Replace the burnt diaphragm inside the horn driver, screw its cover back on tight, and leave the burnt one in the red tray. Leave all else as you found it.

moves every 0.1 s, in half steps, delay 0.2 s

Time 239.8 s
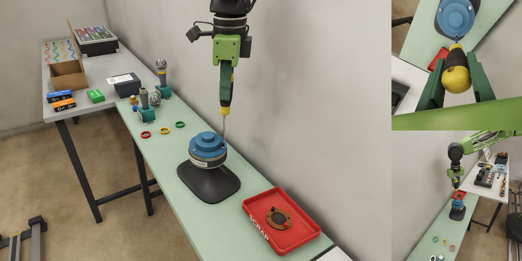C534 R517568378500600500536500593032e458475283

R502508501500582500500
R502508501500580500500
R502508501500580500500
R500508500500580500500
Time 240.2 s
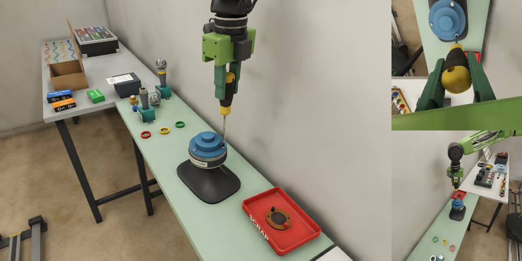C534 R517568378499600500583500556032e458475283

R500508500500580500500
R500508500500572500500
R502508501499542502500
hold
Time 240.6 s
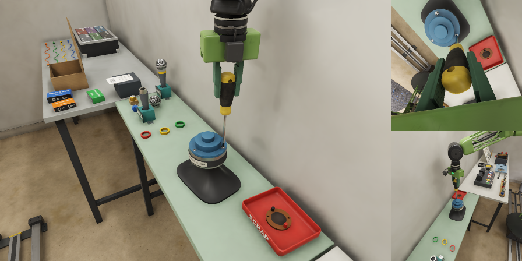C534 R517568377500600501600500502032e458475282

hold
hold
R500498500
R500490500500496500500
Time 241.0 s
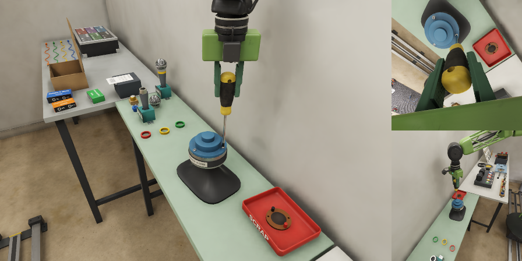C534 R517568378499600500600501497032e458475283

R500488500500468500500
R500492500500438500500
R499500502500424500500
R499500502501422498500
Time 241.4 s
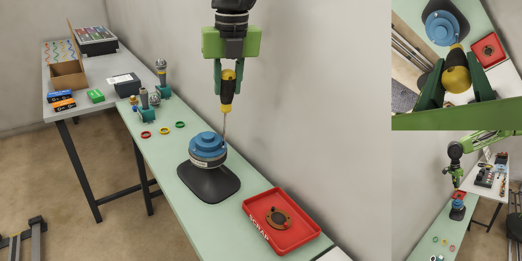C534 R517566378499600500598501521032e458475282

R499500502501422498500
R498500499500422500500
R498500499500422500500
R500498500502422501500
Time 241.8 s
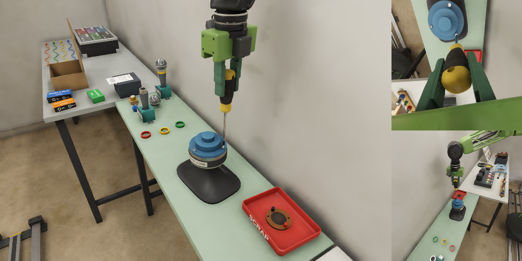C534 R517566378500600500569500573032e458475283

R500498500502420501500
R500500500500420500500
R498500499500422500500
R498500499500422500500
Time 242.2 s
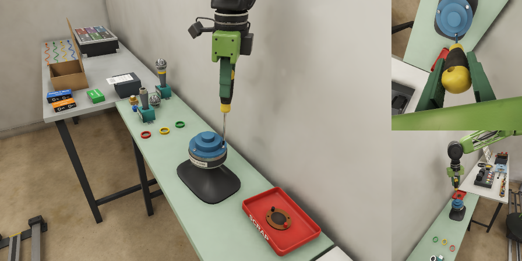C534 R517566378499600501514499599032e458475282

R500500500500422500500
R500500500500422500500
R500500500500422500500
R498498499501422498500
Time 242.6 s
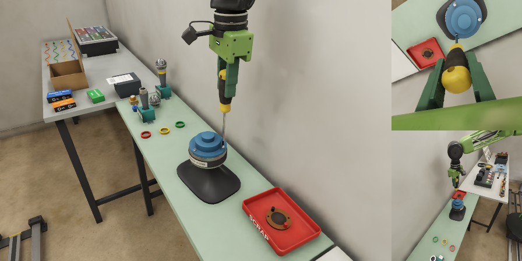C534 R517566378499600500456499590032e458475282

R498500499501422498500
R499500497500420500500
R501500498500420500500
R500500500500422500500
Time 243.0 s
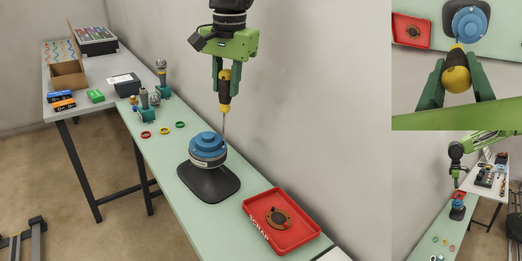C534 R516566377500600500413500549032e457474282

R500498500500422500500
R500500500500422500500
R501500498500422500500
R501500498500422500500
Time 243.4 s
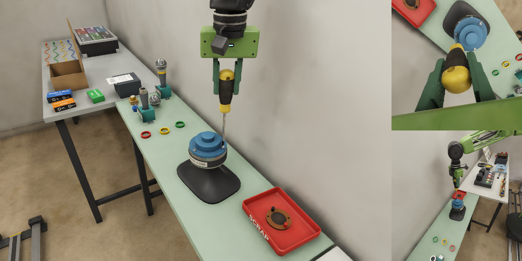C534 R516566377500600500400500491032e457474282

R501500498502422501500
R500498500502422501500
R500498500501422498500
R502500501501420498500
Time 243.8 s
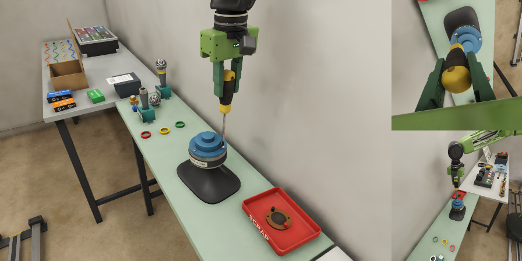C534 R517566377499600500423500436032e458474282

R500500500500420500500
R503500499500422500500
R500500500500424500500
R500508500500448500500
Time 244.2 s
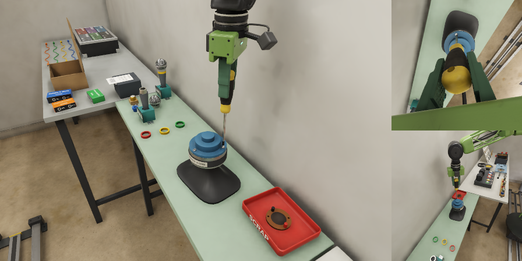C534 R517566377499600500473500404032e458474282

R500518500500482500500
R500516500500524500500
R498508499500560500500
R500508500499576502500
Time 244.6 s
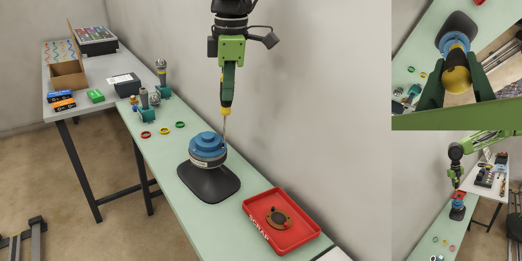C534 R517568377500600501488501401032e458475282

R500508500499580502500
R499508502497580501500
R497508501498580499500
R498508499500582500500
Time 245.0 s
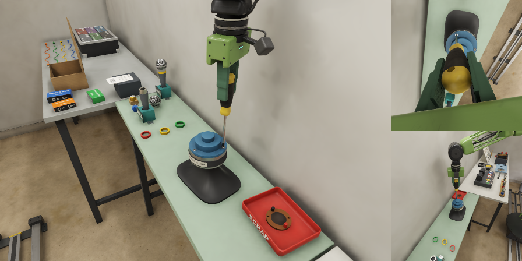C534 R517568377500600501436500424032e458475282

R500508500499582502500
R501508503499580502500
R499508502499580502500
R500508500500582500500
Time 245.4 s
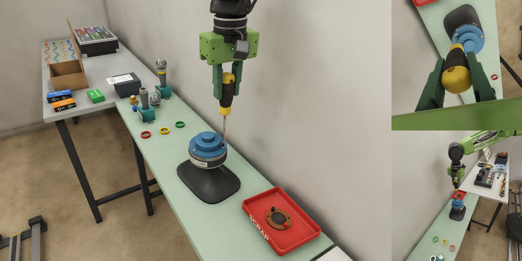C534 R517568377500600500404500474032e458475282

R499508502499582502500
R499508502499580502500
R499508502499580502500
R500508500500580500500
